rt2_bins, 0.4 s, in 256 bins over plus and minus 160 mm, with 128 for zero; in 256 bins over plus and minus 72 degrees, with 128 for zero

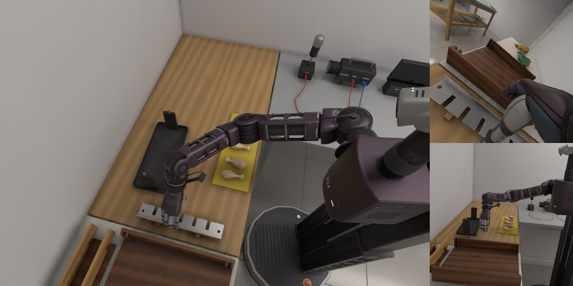R 574 34 1004, -6 -1 -100, 22 98 -3, 81, tips 13 -10 103, 18 89 104, 3 90 105, -11 90 102, -24 88 86. Base. Camera 457 274 1856, 1 -52 -85, -100 -5 1

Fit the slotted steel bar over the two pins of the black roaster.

0 128 131 122 128 131 129 0 128 128 128 128 128 128 128 128 128 128 128 128 128 128 128 128 128 128
